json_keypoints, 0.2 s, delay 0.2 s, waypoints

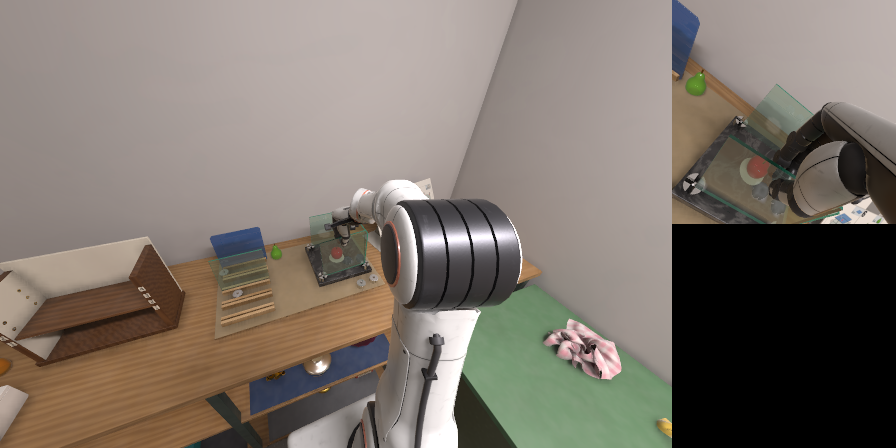R 647 -137 220, 8 -6 -99, 100 -1 8, 0, tips 21 55 176, 34 76 178, 9 76 178, -14 61 79, -31 59 72. Base. Camera 24 125 791, 76 -28 -59, -35 -94 0
{"arm": {"points": [637.1, -130.2, 339.0, 636.9, -137.2, 218.8, 656.8, -137.4, 220.4], "thumb": [21.3, 55.3, 176.4], "index": [33.6, 75.8, 178.1], "middle": [9.1, 76.3, 177.8], "ring": [-14.2, 61.1, 79.3], "little": [-31.1, 59.5, 72.1]}, "base": [0.0, 0.0, 0.000]}

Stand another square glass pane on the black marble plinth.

{"arm": {"points": [637.4, -130.4, 339.3, 637.2, -137.4, 219.0, 657.2, -137.6, 220.7], "thumb": [23.4, 76.2, 169.1], "index": [31.4, 66.1, 174.3], "middle": [8.1, 66.7, 173.1], "ring": [-14.7, 60.8, 79.1], "little": [-30.1, 58.5, 72.5]}, "base": [0.1, -0.4, 0.000]}
